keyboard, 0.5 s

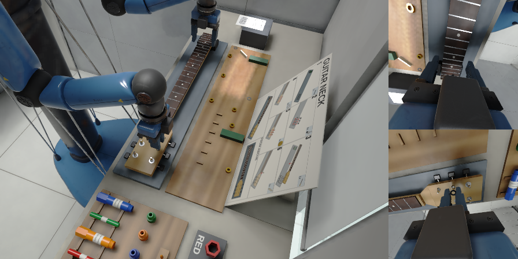R -83 655 415, 0 100 0, -35 0 -94, 14. L 60 661 887, 0 100 0, -94 0 34, 68. Base. Camera 742, 3 82 57, 100 -3 0

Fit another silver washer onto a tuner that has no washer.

R> a2 f22 x3
